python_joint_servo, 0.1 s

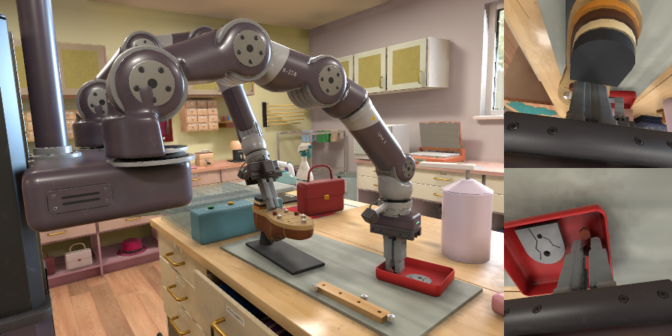R joints 7 71 23 44 -1 42 -18, 568 -257 838, 1 -1 -100, -20 98 -1, 10. L joints -6 41 27 91 60 36 -143, 443 33 945, -4 -51 -86, 100 -8 0, 2. Torso joints 809. Base. Camera -96 -712 1178, 53 83 -14, 84 -54 -5
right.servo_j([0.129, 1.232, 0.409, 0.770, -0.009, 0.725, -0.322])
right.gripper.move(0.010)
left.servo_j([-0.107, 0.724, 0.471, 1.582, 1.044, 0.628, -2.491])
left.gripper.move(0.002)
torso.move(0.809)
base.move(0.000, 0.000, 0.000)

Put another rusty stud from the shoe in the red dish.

right.servo_j([0.128, 1.239, 0.403, 0.764, -0.008, 0.732, -0.322])
right.gripper.move(0.025)
left.servo_j([-0.113, 0.749, 0.478, 1.565, 1.053, 0.615, -2.498])
left.gripper.move(0.006)
torso.move(0.808)
